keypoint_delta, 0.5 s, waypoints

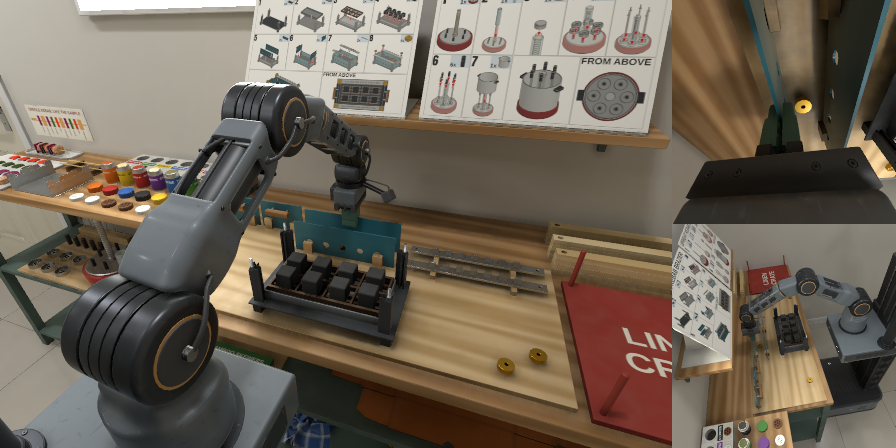R 25 476 801, 0 100 0, -35 0 -94, 3. Base. Camera 560, -1 52 85, 100 3 0

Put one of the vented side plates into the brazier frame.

R498426490499499496502499504 B500500500
